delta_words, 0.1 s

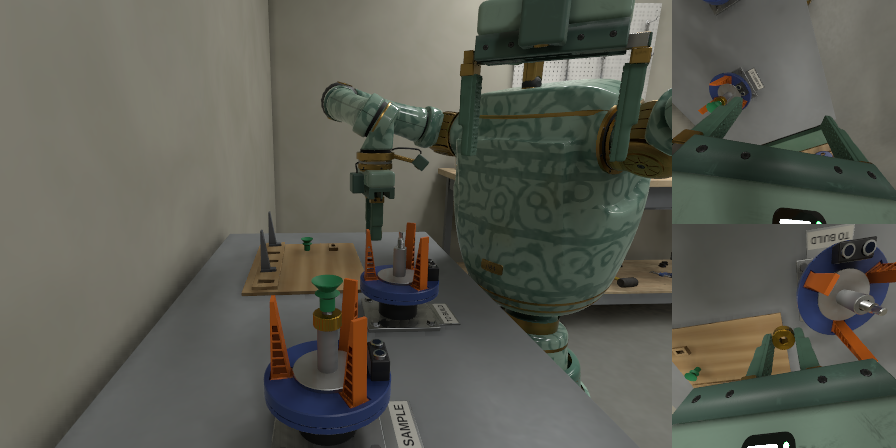R 72 199 749, 0 100 0, 15 0 -99, 29. L 181 17 368, 0 100 0, 83 0 -56, 110. Base. Camera 330, 0 24 97, 100 0 0

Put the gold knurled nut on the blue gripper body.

R right 9 up 25 near 23 ccw 10 close 28 L right 0 B500500500
